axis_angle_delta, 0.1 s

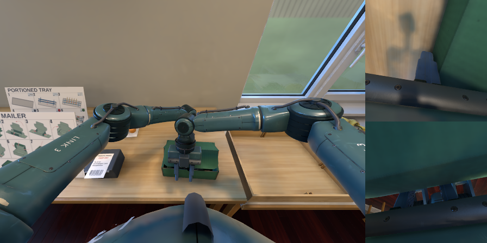R 334 20 115, -38 0 -92, 0 -100 0, 40. L 552 18 35, -1 -1 -100, -100 -2 1, 0. Base. Camera 113 7 582, 75 6 -66, 8 -100 0

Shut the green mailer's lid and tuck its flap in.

right position: 1.6 -0.3 -1.6; rotation: -0.06 -1.00 0.00 3.9
left position: -0.2 0.0 -0.4; rotation: 0.07 -0.98 -0.20 0.6; gripper: 0.0
base: 0.0 0.0 0.0
